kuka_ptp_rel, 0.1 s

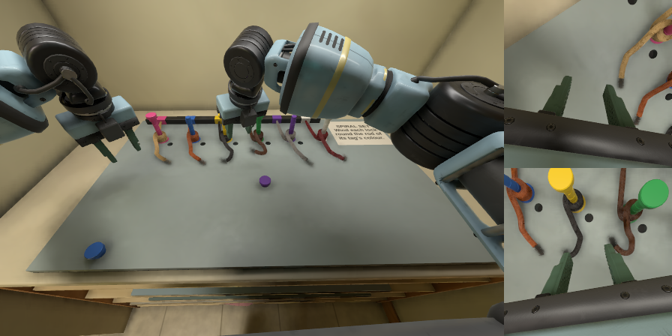R joints 130 11 -83 77 79 -83 45, 628 11 917, 34 14 -93, 38 -93 0, 47. L joints 129 49 -81 101 -97 104 -85, 558 296 918, 15 16 -98, 71 -70 0, 47. Torso joints 294. Base. Head -3 47. Camera 228 -4 1194, 68 -4 -73, -5 -100 0

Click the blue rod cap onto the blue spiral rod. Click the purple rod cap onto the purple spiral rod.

R: PTP_REL {A1 0.57, A2 1.52, A3 0.37, A4 3.14, A5 0.72, A6 -1.46, A7 1.81}
R: GRIP(50.4)
L: PTP_REL {A1 2.33, A2 1.82, A3 -1.66, A4 3.59, A5 2.56, A6 0.14, A7 5.65}
L: GRIP(50.1)
SET_torso({t1 -6.7})
